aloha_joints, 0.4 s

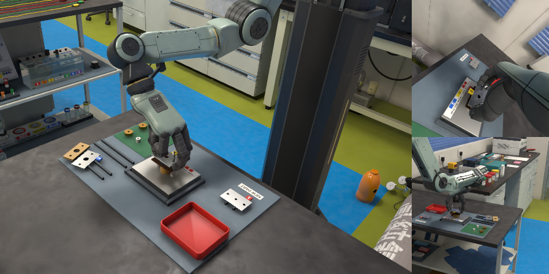R joints 12 23 68 36 -100 -101, 579 9 79, 0 0 -100, -5 100 0, 64, tips 20 15 149, 31 98 150, 8 98 150, -13 48 76. Torso joints 762. Base. Camera 1066 585 641, -61 -57 -56, -71 70 8
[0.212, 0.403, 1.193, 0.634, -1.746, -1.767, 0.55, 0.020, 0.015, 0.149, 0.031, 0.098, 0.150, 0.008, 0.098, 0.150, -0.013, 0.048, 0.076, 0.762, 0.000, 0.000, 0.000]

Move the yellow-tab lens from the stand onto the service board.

[0.211, 0.403, 1.213, 0.637, -1.761, -1.754, 0.42, 0.020, 0.028, 0.147, 0.030, 0.090, 0.149, 0.008, 0.091, 0.149, -0.013, 0.049, 0.071, 0.762, 0.000, 0.000, 0.000]
